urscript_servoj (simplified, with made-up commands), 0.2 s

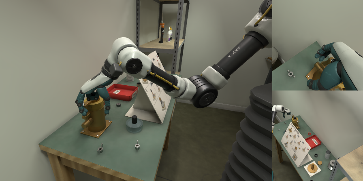R joints 29 16 94 2 -88 20, 557 -361 159, 0 0 -100, 92 -38 0, 59, tips 16 10 125, 24 83 125, 7 83 126, -10 40 66, -21 39 59. Torso joints 457. Base. Camera 608 93 434, -37 -83 -41, -91 40 1
servoj([0.4989, 0.2718, 1.6455, 0.0390, -1.5347, 0.3459])
rq_move(99)
set_thumb([0.016, 0.010, 0.125])
set_index([0.024, 0.083, 0.125])
set_middle([0.007, 0.083, 0.126])
set_ring([-0.010, 0.040, 0.066])
set_little([-0.021, 0.039, 0.059])
set_torso([0.457])
set_base([0.000, 0.000, 0.0000])

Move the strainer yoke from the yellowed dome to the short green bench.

servoj([0.5822, 0.3356, 1.6535, 0.0453, -1.6486, 0.4005])
set_index([0.024, 0.084, 0.125])
set_middle([0.006, 0.084, 0.126])
set_little([-0.022, 0.040, 0.059])
set_base([0.000, 0.000, 0.0002])
